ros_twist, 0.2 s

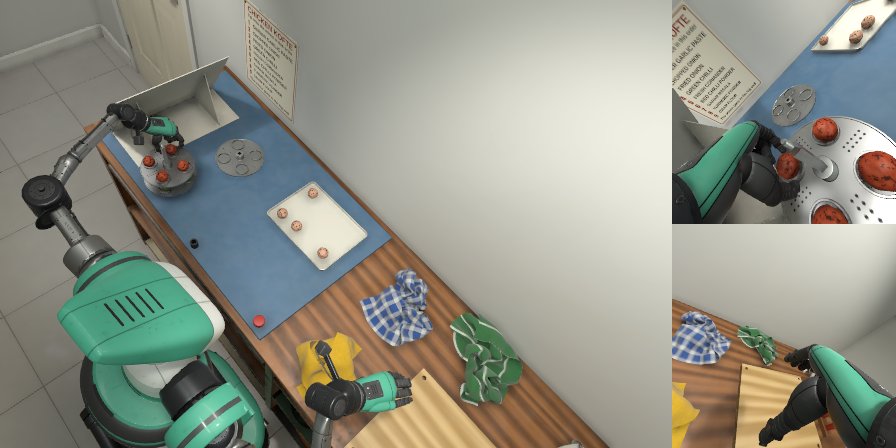R 378 -387 304, 21 -11 -97, 88 -41 24, 96, tips 15 -12 123, 21 106 124, 4 106 125, -13 107 122, -28 104 102. L 431 629 110, 2 -1 -100, -97 25 -2, 29, tips 15 -17 125, 15 -77 126, 7 -44 74, -10 -40 65, -21 -39 59. Base. Camera 67 -382 1354, 42 31 -85, 74 -66 13

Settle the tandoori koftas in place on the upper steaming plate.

right_twist: {linear: {x: 0.000, y: 0.000, z: 0.000}, angular: {x: 0.00, y: 0.00, z: 0.00}}
right_gripper: {position: 0.096}
right_thumb: {thumb_x: 0.000, thumb_y: 0.000, thumb_z: 0.000}
right_index: {index_x: 0.000, index_y: 0.000, index_z: 0.000}
right_middle: {middle_x: 0.000, middle_y: 0.000, middle_z: 0.000}
right_ring: {ring_x: 0.000, ring_y: 0.000, ring_z: 0.000}
right_little: {little_x: 0.000, little_y: 0.000, little_z: 0.000}
left_twist: {linear: {x: 0.003, y: 0.000, z: 0.026}, angular: {x: 0.00, y: 0.00, z: 0.00}}
left_gripper: {position: 0.029}
left_thumb: {thumb_x: 0.000, thumb_y: 0.000, thumb_z: 0.000}
left_index: {index_x: 0.000, index_y: 0.000, index_z: 0.000}
left_middle: {middle_x: 0.000, middle_y: 0.000, middle_z: 0.000}
left_ring: {ring_x: 0.000, ring_y: 0.000, ring_z: 0.000}
left_little: {little_x: 0.000, little_y: 0.000, little_z: 0.000}
cmd_vel: {linear: {x: 0.000, y: 0.000}, angular: {z: 0.00}}
